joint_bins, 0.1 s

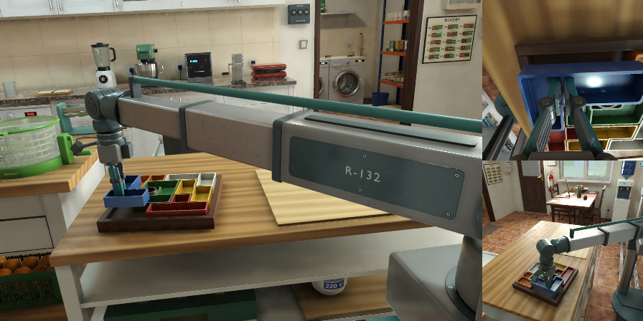R joints 46 93 188 188 0 -93 -37, 635 -597 86, 0 0 -100, -15 -99 0, 3. Torso joints 622. Base. Camera 403 307 453, -9 -94 -33, -99 12 -5

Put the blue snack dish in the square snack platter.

128 128 128 128 128 128 128 0 128 128 128 128
